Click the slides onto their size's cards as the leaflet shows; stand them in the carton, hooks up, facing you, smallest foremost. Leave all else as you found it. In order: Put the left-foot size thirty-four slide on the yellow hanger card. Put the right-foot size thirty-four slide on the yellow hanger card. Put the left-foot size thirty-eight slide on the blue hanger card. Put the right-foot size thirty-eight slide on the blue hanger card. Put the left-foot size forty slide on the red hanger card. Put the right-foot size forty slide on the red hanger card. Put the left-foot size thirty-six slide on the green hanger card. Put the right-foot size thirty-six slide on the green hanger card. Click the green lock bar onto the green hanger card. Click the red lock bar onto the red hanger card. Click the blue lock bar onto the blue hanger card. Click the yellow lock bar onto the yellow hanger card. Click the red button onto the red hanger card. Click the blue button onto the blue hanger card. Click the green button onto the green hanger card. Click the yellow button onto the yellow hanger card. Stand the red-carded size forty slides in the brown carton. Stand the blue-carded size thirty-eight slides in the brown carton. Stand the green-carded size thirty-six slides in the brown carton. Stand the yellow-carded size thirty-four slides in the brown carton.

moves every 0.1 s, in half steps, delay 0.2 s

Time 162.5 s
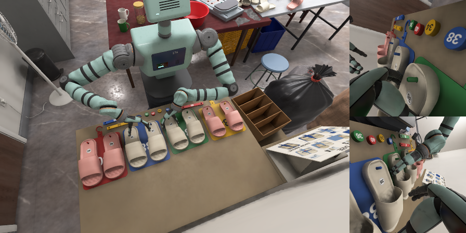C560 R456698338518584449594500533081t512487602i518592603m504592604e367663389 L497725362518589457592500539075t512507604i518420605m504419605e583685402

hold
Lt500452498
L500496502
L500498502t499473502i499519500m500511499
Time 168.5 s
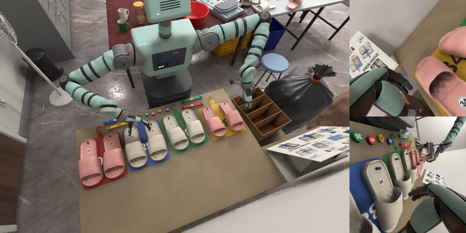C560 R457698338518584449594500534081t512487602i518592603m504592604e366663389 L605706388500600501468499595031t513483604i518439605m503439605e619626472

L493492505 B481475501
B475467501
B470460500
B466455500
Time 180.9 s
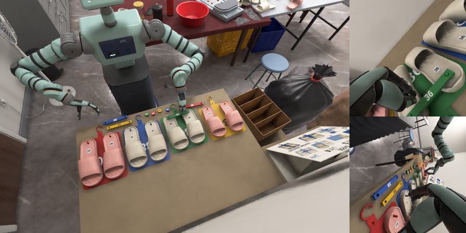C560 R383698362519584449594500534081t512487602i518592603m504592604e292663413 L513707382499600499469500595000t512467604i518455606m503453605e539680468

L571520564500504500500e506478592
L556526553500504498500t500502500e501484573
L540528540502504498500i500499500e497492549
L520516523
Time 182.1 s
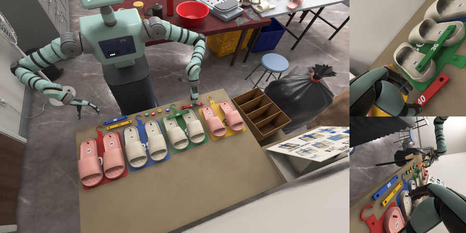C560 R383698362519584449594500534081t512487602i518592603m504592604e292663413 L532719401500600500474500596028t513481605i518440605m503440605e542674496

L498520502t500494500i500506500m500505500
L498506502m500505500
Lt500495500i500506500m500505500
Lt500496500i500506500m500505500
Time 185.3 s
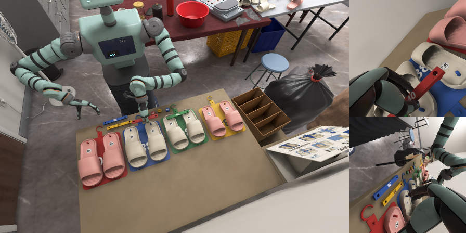C560 R383698362519584449594500534081t512487602i518592603m504592604e292662413 L458704360499600500466499594013t513474604i518448605m503448605e510683426

hold
hold
hold
Li499509497m501504498
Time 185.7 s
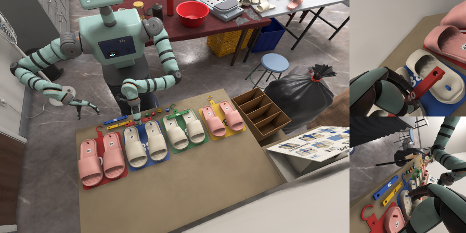C560 R383698362519584449594500534081t512487602i518592603m504592604e292662413 L452704356499600500465500594013t513474604i518448605m503448605e502682421

hold
L502496502
hold
hold
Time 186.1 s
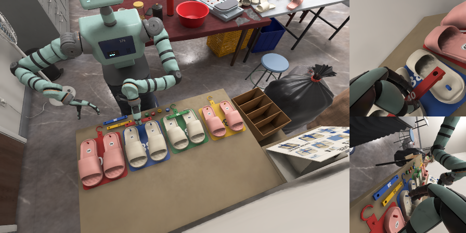C560 R383698362519584449594500534081t512487602i518592603m504592604e292663413 L452704356498600500465500594013t513474604i518449605m504448605e502682421

hold
B500497500
B500488500
B500475500
B500463500
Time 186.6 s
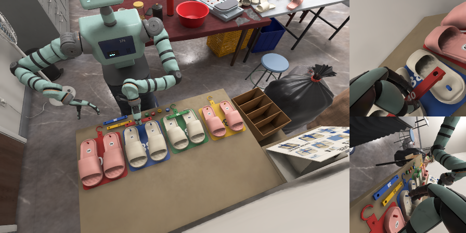C560 R382698362518584449594500534081t512487602i518592603m504592604e292663413 L452704356498600499465500594013t513474604i518449605m504448605e502682421

B500452499
B500444499
B500440500
B501439500
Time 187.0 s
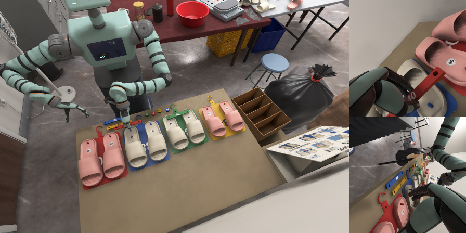C560 R365698356518584449594500534081t512487602i518592603m504592604e277663408 L434704350498600499465500594013t513474604i518449605m504448605e487682415

Lt502488497 B501440499
B500444499
B500452500
B500461500
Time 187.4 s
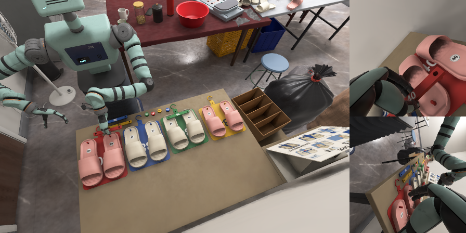C560 R339698347519584449594500534081t512487602i518592603m504592604e252663399 L409704340498600500465500594013t513474604i518449605m504448605e462682407

B500473499
B500486500
hold
hold
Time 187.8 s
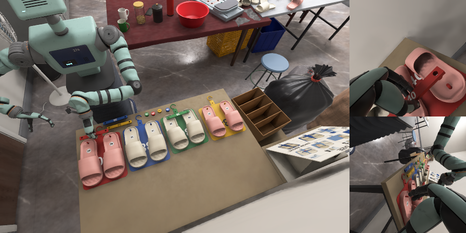C560 R324698342519584449594499534081t512487602i518592603m504592604e236662393 L394704336499600500465500594013t514474604i518449605m504448605e446682401

hold
hold
hold
hold
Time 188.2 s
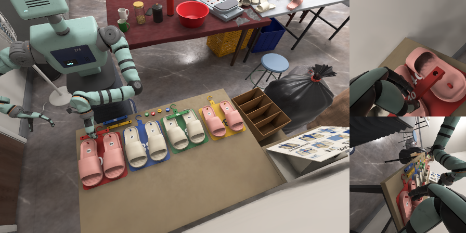C560 R326698342518584449594500534081t512487602i518592603m504592604e235662393 L395704336498600499465500594013t514474604i518449605m504448605e445682401

hold
hold
hold
L500500502
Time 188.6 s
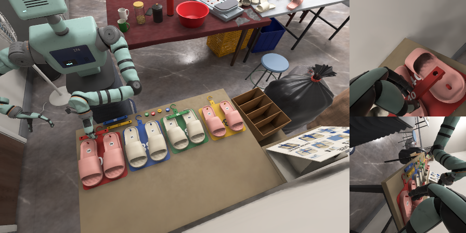C560 R325698342519584449594500534081t512487602i518592603m504592604e235663393 L394704336498600500465500594013t514474604i518449605m504448605e445682401

L498522502
L498546502500502500500
L501546504
L501534504
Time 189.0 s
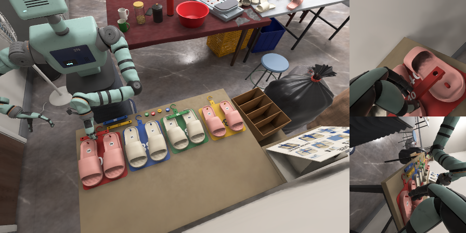C560 R325698342519584449594500534081t512487602i518592603m504592604e235663393 L394708336498600500465500594013t514474604i518449605m504448605e445683401

L501518504
hold
Lm500503499
hold
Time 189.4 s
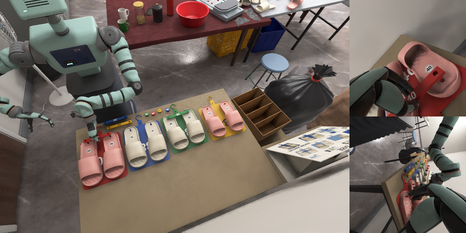C560 R325698342519584449594500534081t512487602i518592603m504592604e235663393 L394714336498600500466500594013t514474604i518449605m504448605e445686403

L502498502
L502504500500498500500
L502510500
L502512500
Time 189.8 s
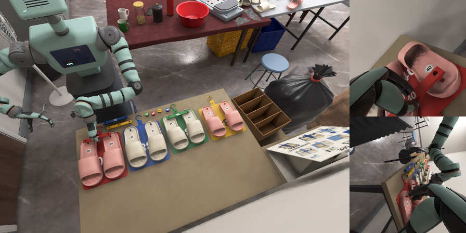C560 R325698342519584449594500534081t512487602i518592603m504592604e235663393 L394715336498600500466500594013t514474604i518449605m504448605e445686404

L500514502
L501508504
hold
hold
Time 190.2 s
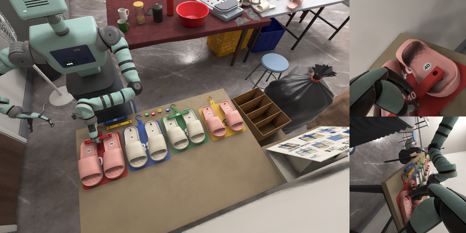C560 R325698342519584449594500534081t512487602i518592603m504592604e235663393 L394718335498600500465500594014t514474604i518449605m504448605e444687404

L500504502t501491497i499507498m500502499
L500508502t500497499i500502499m500501500
L501504504t500501500i500499500m500499500
Lt500501500i500499500
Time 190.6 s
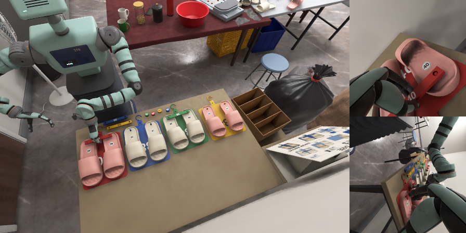C560 R325698342519584449594500534081t512487602i518592603m504592604e235663393 L394719335498600500465500594014t514474604i518448605m504448605e444688404

Lt500502500i500498500m500498500
L500496502t500502500i500498500m500497500
L500486502t500504500i500497500m500496500
L500476502t499497500i500503500m499503500
L501480504t499494500i500505500
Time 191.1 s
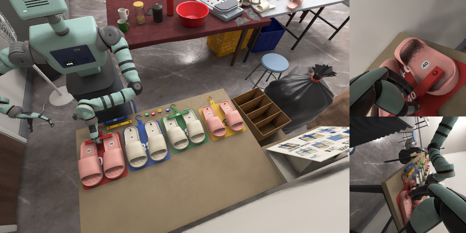C560 R325698342519584449594500534081t512487602i518592603m504592604e235663393 L394720336498600500465500594018t513477604i518446605m504446605e444688405

L503488504t499494500
Lt500495500i500506500m500505500
L500496502t500495500i500506500m500505500
Lt500495500i500506500m500505500
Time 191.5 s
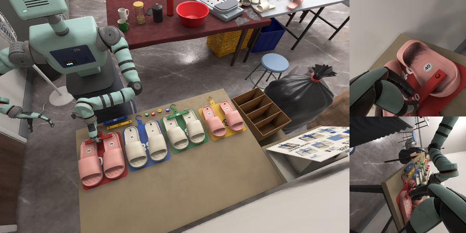C560 R325698342519584449594500534081t512487602i518592603m504592604e235663393 L394716336498600500465500594012t512474605i518449606m503448605e444687404

L500500502t500495500i500506500m500505500
L500514502t500495500m500505500
L501526504t500495500m500505500
L503526504t501496499i500503499m500501500
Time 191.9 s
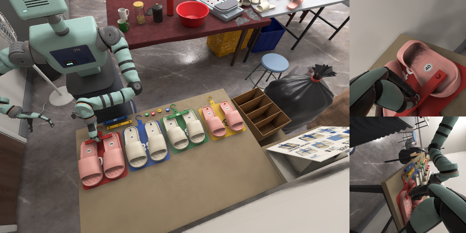C560 R325698342519584449594500534081t512487602i518592603m504592604e235663393 L394717335498600500465500594001t513468605i518455606m503453605e444687404

Lt501492497i499507498m501502499
Lt502487495i499510496m501503498
hold
L506518499t502490496m500502499
